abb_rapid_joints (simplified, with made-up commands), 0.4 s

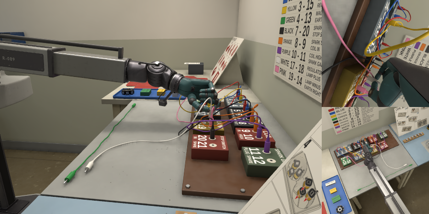R joints -4 83 230 -60 -25 -13, 942 -46 81, 49 -79 -37, 84 54 -4, 0, tips 19 37 104, 19 58 104, 7 33 72, -8 29 65, -17 31 57. Torso joints 609. Base. Camera 931 -751 314, -20 93 -30, 98 20 -2
MoveAbsJ [-3.8,83.1,230.4,-60.1,-25.0,-13.3], v10, fine, tool0;
g_MoveTo 0.0;
Set_thumb [18.6,36.8,103.7];
Set_index [18.8,57.9,104.4];
Set_middle [7.0,32.6,71.6];
Set_ring [-8.3,29.1,64.9];
Set_little [-17.4,31.3,57.4];
Set_torso [608.7];
Set_base [0.0,0.0,0.0];

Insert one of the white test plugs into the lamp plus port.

MoveAbsJ [-3.8,82.6,230.9,-60.9,-24.7,-12.3], v20, fine, tool0;
Set_thumb [18.2,40.0,101.6];
Set_index [19.9,51.8,101.0];
Set_middle [7.0,32.7,71.4];
Set_ring [-8.8,29.1,63.9];
Set_little [-16.4,31.4,58.4];
